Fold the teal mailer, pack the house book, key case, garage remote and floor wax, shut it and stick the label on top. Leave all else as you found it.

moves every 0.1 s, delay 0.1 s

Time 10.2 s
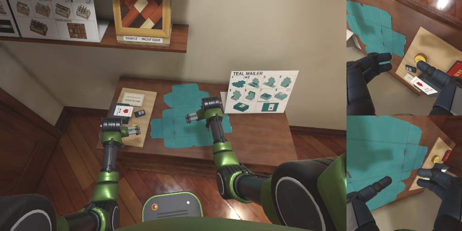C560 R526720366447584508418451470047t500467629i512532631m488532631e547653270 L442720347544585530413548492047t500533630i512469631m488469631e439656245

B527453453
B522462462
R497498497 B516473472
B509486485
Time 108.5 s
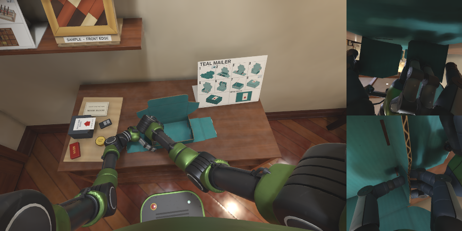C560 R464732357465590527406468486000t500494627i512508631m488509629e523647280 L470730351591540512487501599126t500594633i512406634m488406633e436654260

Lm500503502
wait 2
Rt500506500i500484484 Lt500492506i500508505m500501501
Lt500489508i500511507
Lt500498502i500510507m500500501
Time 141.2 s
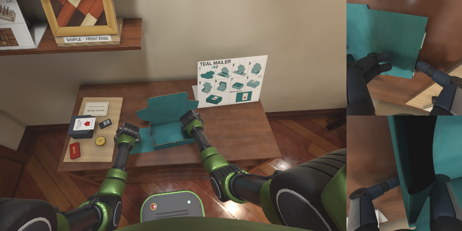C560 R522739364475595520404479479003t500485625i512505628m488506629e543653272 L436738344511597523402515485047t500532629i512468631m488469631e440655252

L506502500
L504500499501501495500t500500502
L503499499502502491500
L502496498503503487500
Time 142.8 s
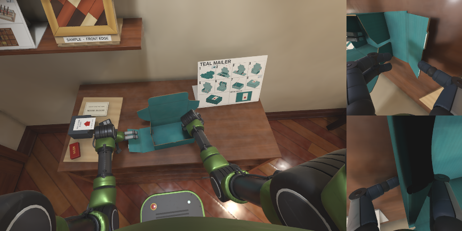C560 R522739364475595520404479479003t500485625i512505628m488505629e543653272 L442722344555578530418558499048t500534629i512468631m488469631e439656243

L544490508500500502500
Ri500497502m500491496 L546498507t500499501
L543504506500500498500t500503502
L535507505500501495500t500506503
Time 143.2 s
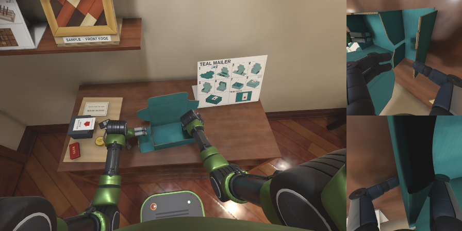C560 R522739364475595520404479479003t500485625i512505628m488505630e543653272 L456719347553579530417556499039t500525627i512468631m488469631e439656244

L523507503501501494500t500507503
L502496499500500499500t500508503
L481485495499499504500t500508503
L462481491498498508500t500508503
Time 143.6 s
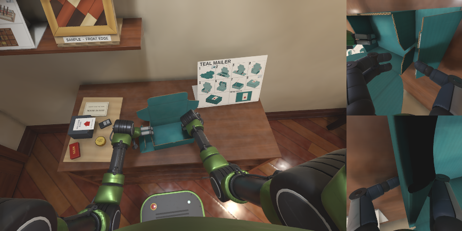C560 R522739364475595520404479479003t500485625i512505628m488506630e543653272 L461719348555578530419558500043t500529629i512468631m488469631e439656245

L451485489498498509500t500506502
L445494488498498509500
L442503487499498508500t500499499
L441512487499498507500t500497499
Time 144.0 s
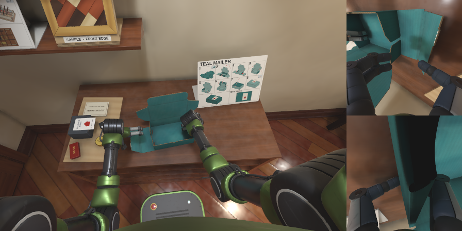C560 R522739364475595520404479479003t500485625i512505629m488506630e543653271 L445715345547583529413550497050t500535631i512468631m488469631e439656243

L444517487499498506500t500497499
L460514491
hold
Rm500490494 L493502498
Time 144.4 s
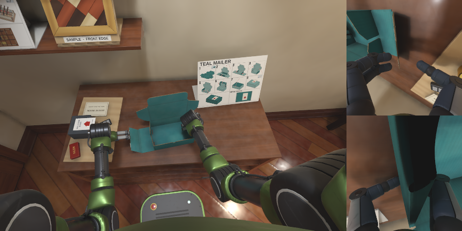C560 R522739364475595520404479479003t500486625i512505629m488506630e543653271 L428720342542586530411545495047t500533630i512468631m488469631e439656242

L499500499500500501500
hold
hold
hold
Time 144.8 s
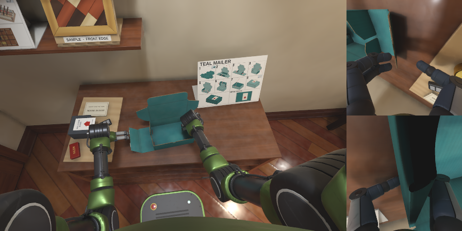C560 R522739364475595520404479479003t500486625i512505629m488506630e543653271 L427720342541586530411544495047t500532630i512468631m488469631e439656242

L506498501502502493500t500505505i500496505m500495505
L511497503504504485500t500513515i500487516m500487516
L516497505505505480500t500511514m500488514
L518499507504505479500
L523504507503504483500t500503503m500498502
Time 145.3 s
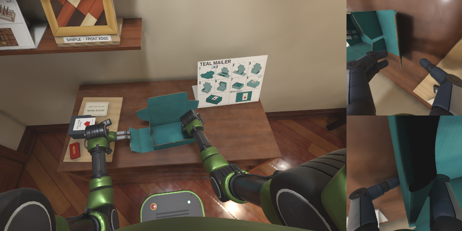C560 R522739364475595520404479479003t500486625i512505629m488506630e543653272 L431720342552580530417555499070t500543643i512457644m488457644e439656243

L527509508502503488500
L531515506
L532518506501501497500
L530520505
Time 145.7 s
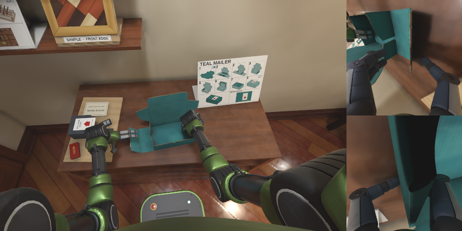C560 R522739364475595520404479479003t500486625i512505629m488506630e543653271 L441723345566569529427568503074t500546645i512455647m488455646e438656246

L526518505
L521513504
L517506503
L513502502
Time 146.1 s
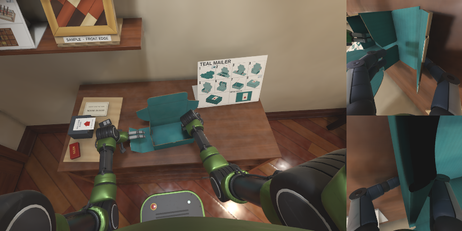C560 R522739364475595520404479479003t500486625i512505629m488506630e543653271 L448728346566569530427569504075t500547645i512455647m488455646e438656247

L512501501
hold
L506501500
L506497500
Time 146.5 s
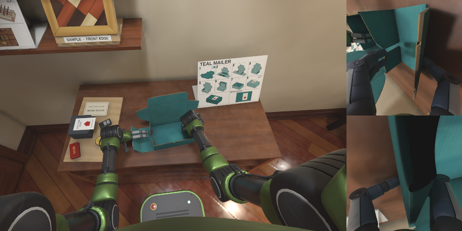C560 R522739364475595520404479479003t500485625i512505629m488506630e543653272 L452728347566569530427568504075t500547645i512455647m488455646e439656247

L506493500t500498501
L508487500
L509482501t500495501
L511477501t500493501
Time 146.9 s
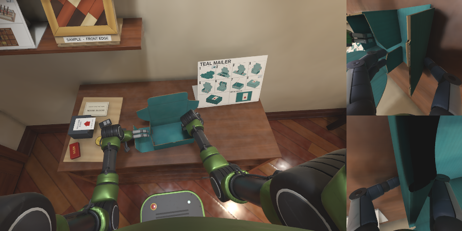C560 R522739364475595520404479479003t500485625i512505629m488506630e543653271 L453727347566569530427568503079t500551645i512455647m488455646e439656247

L514474502t500491500
L518474503t500490500
L522475504t500489500
L526478504t500490500
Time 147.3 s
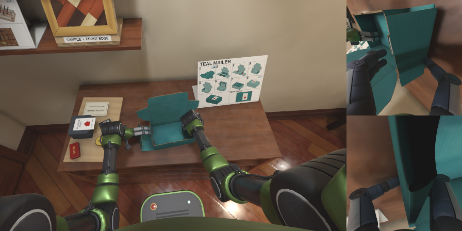C560 R522739364475595520404479479003t500485625i512505629m488506630e543653272 L456719348565570530426568503078t500550645i512455647m488455646e439656245

L529480504
L531484505t500494501
L530487505t500497501
L529491504t500499501
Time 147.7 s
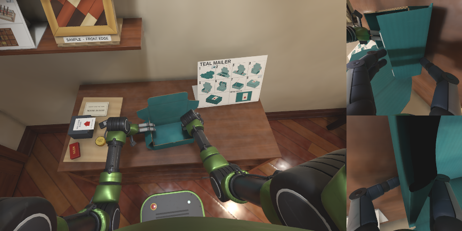C560 R522739364475595520404479479003t500485625i512505629m488506630e543653272 L464712350565569530426568504069t500541645i512455647m488455646e439656246

Rm500489493 L525494504t500501500
L518497503t500502500
Lt500502500
hold
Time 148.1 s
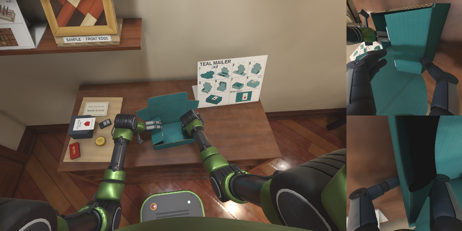C560 R522739364475595520404479479003t500485625i512505629m488506630e543653271 L472709351566569530427568504072t500544646i512455647m488455646e440656248

Lt500499500
Lt500498500
hold
L501503501t500499500i500508490m500510489
L497507503501500497500i500512485m500514484
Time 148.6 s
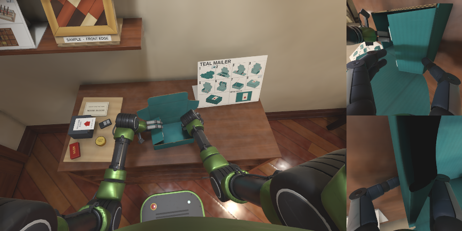C560 R522739364475595520404479479003t500485625i512505629m488505630e543653272 L473709351565570530426567503075t500547645i512455647m488455646e440656248

L495510504501501495500i500511486m500512487
L494512504501501494500i500510492m500510493
L494514503502502492500t500501500i500501500m500501500
L495519502502502490500t500497500
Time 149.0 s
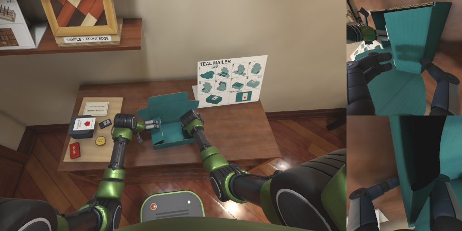C560 R522739364475595520404479479003t500485625i512505629m488505630e543653272 L471710353567568530428569504053t500541644i512470632m488470631e440655250

L496520501503503489500t500493495i500501499m500501499
L495518499502502491500i500502497
L497517498502502494500m500502498
L499516499t500498497i500502499m500502499
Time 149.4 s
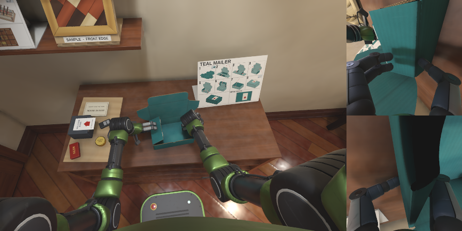C560 R522739364475595520404479479003t500485625i512505629m488505629e543653271 L470716353574560529436576507048t500536641i512471631m488472631e440655250

L500513500500499502500
L501510501498498507500t500499498
L502508501497496513500t500499498m500501500
L504507501496496518500i500502500m500501500
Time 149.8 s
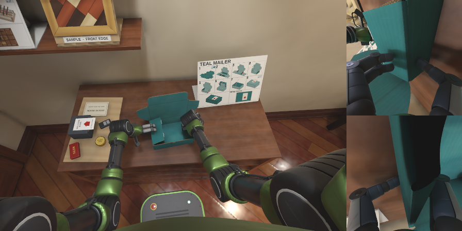C560 R522739364475595520404479479003t500486625i512506629m488505630e543653271 L469721353574560529436576507044t500534638i512472630m488474630e439655251

L504506501496495521500
L504506501496495522500t500499499i500502500m500501500
L503507501496494523500t500499498m500501500
L503509501496494523500i500502500m500501500
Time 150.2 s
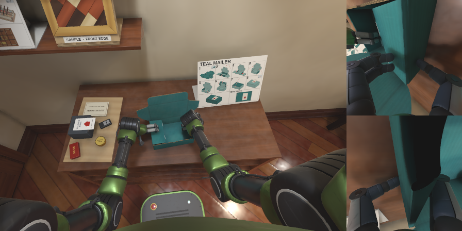C560 R522739364475595520404479479003t500486625i512506629m488505630e543653271 L470723353558576530421561500042t500533636i512473630m488474630e441655252

L503512501495494522500m500501500
L502515501495494521500t500500499i500502500m500502500
L501517501496495519500i500502500
L501519501497496516500t500499499
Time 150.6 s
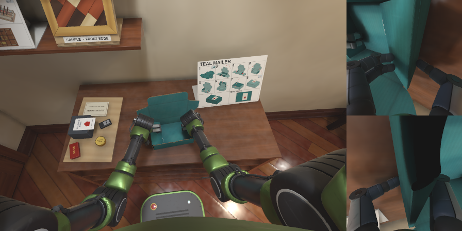C560 R522739364475595520404479479003t500486625i512506629m488505630e543653272 L470727354535589529408539492040t500532634i512474630m488476630e444654257

L500520500498497513500t500499499i500502500
L500521500498498509500t500499499
L500518499499499506500t500500499i500503500m500501500
Lt500499499
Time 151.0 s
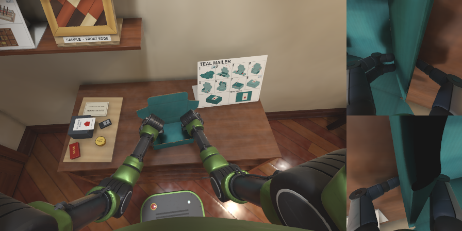C560 R522739364475595520404479479003t500486625i512506629m488505630e543653271 L470734354519594527403523487038t500531633i512474630m488477630e447653263

L500505499t500498499i500503500m500502500
Lt500498498i500503500m500502500
Lt500497497i500504499m500503499
R500499499500500500500 Lt500493495i500508499m500507499
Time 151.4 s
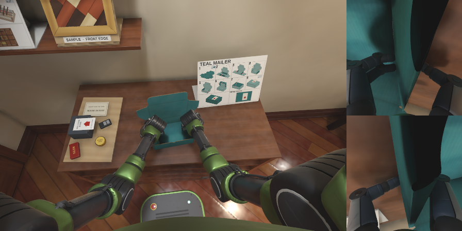C560 R521739364475595520404479479003t500486624i512506629m488506630e543653271 L470737354516595527403520487035t500529631i512476630m488478630e448652265

Lm500507499
L500499499t500495497i500507499m500507499
Lt500494498i500507499m500506499
Lt500493498i500507498m500506498
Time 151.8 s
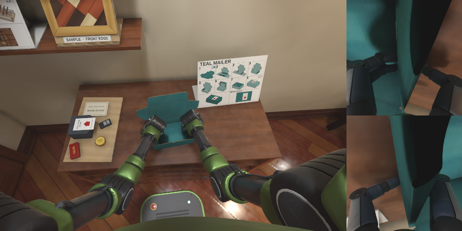C560 R522739363475595519404479479003t500486624i512506629m488506630e543653271 L470737354516595527403520487028t500526628i512481630m488482630e449652265

Lm500507498
Lt500492497i500507497m500507497
L500499500t500494498i500506498m500506498
Lt500497499i500504499m500504498
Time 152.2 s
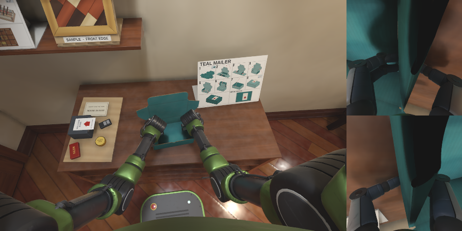C560 R522739363475595519404479479003t500486624i512506629m488506630e543653271 L470737354516595527403520487025t500525628i512483630m488484630e449652265

L499499500t500499500i500502499m500502499
L499499500i500501499m500501499
Lt500500501
Rt500513490m500488492 L499499500
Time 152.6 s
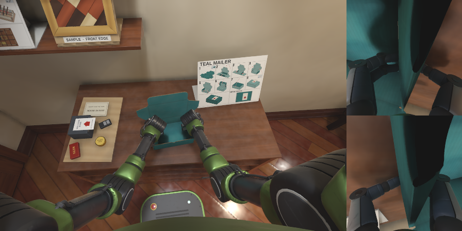C560 R522739363475595519404479479003t500486624i512506629m488506630e543653271 L470737354516595527403520487026t500526629i512482630m488484630e449652265

Li500502499
Li500502500m500501500
Lt500500499
R500500500 Li500501500
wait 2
L499501500t500498500i500502499m500502499
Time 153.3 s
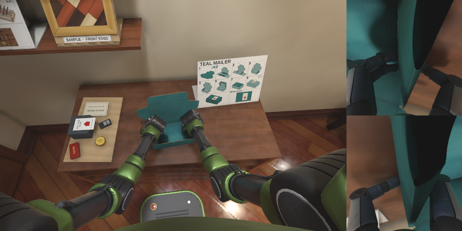C560 R522739364475595519404479479003t500486624i512506629m488506630e543653271 L470737354516595527403520487028t500527629i512481631m488483631e449652265

L498501501t500492497i500506497m500506497
L497501501500501500500t500486493i500511494m500510494
L497501501t500483491i500514493m500514493
R500500499 L498501501
L498501501500501500500t500487494i500512494m500513494
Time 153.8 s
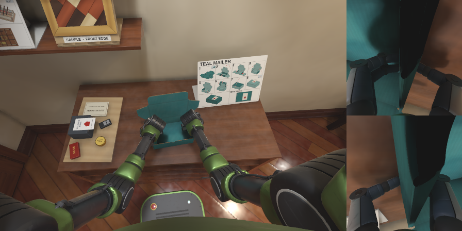C560 R522739364475595519404479479003t500486624i512506629m488506630e543653271 L469737355516595527403520488018t500521626i512486629m488486629e449652265

L499500502t500489496i500511495
L499500502500501500500t500489497i500511495m500511495
Lm500511495
Lt500489496i500511494m500512494
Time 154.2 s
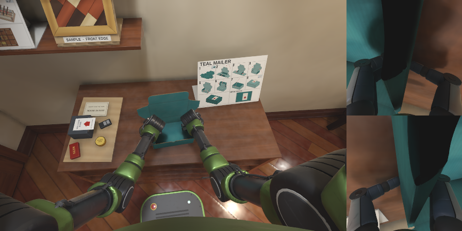C560 R522739364475595519404479479003t500486624i512506629m488506630e543653271 L469738355517595527403520489010t500517625i512490628m488490628e449652266

Lt500488495m500513493
hold
hold
Ri500494500m500489491
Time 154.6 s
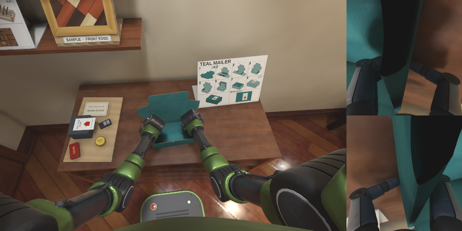C560 R522739364475595519404479480003t500486624i512506629m488506630e543653271 L468738355517595527403520489008t500516626i512491629m488492629e449652266

hold
L500498499502502492500t500494498i500506497m500506496
L499496498505506477500t500501500i500501500m500501500
L498494497506509463500t500501500i500499500m500499500
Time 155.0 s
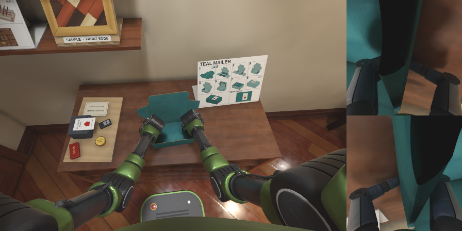C560 R522739364475595519404479480003t500486624i512506629m488505629e543653271 L468738356518595527403521490008t500516626i512492629m488492629e448652266

L497493497506511454500t500501500i500499499m500499499
L496492498505509460500
L497494500503505474500
L498496500502502488500t500498499
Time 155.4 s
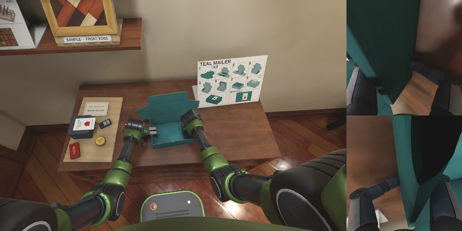C560 R522739364475595519404479479003t500486624i512506629m488506630e543653272 L469736355559576526421561501016t500520627i512487631m488488631e441654259

L500498500t500496499i500504497m500504497
Lt500502502i500502499m500502499
Lt500500501i500503498m500503498
L500500499t500496499i500505497m500506497
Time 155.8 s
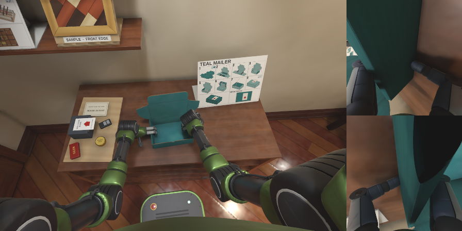C560 R522739364475595519404479480003t500486624i512506630m488506630e543653271 L469735355567570526427569503019t500522628i512486631m488487632e440654259

L500503499t500489495i500510495m500510494
L500507499t500483490i500514492m500515491
L500511499t500482490i500514492m500515491
Rt500513491i500494499 L500514498i500514493
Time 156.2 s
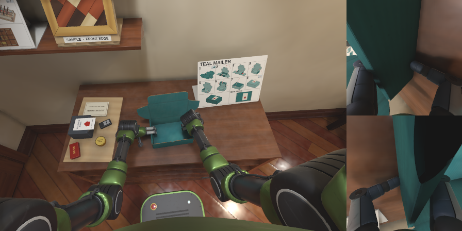C560 R522739364475595519404479480003t500486624i512506629m488506630e543653272 L469736356566570526427568503013t500519626i512489629m488490630e440654260

L501515498t500486493
L501516498
L502516498499501499500i500513493
L502516498499500501500
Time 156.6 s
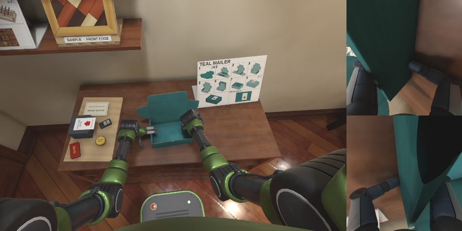C560 R521739365475595520404479479003t500486624i512507629m488506630e542653274 L468736357564572527425566502010t500516625i512489629m488490630e440654262

L503515498499499503500
L503515498499499505500
L504514498498498507500
L504513498498498509500
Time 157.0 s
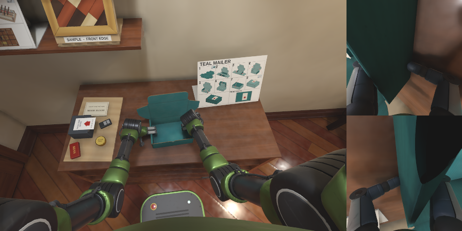C560 R522739364475595519404479480003t500486624i512506629m488506629e543653273 L468737357558577526420560500008t500514623i512489628m488490630e441654262

L504513498498497510500
L504512498498497512500t500492497
L505511498498497513500
L505508498498497515500
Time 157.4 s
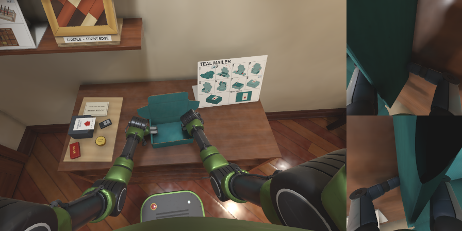C560 R522739364475595519404479480003t500486624i512506629m488506629e543653273 L468738357546585525413549496005t500513621i512491627m488491629e443653263

L505504498497496516500
L505500498497496516500
L505498498499496516500
L504498499501496515500
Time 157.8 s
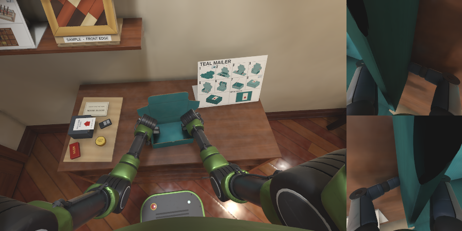C560 R522739364475595519404479480003t500486624i512506629m488506629e543653272 L468739356529593524405531492003t500513622i512493627m488493628e446652265

L503497499502497511500t500489496i500510496m500511495
Lt500488495
Lt500488494
Rt500512492i500493499 Lt500487492
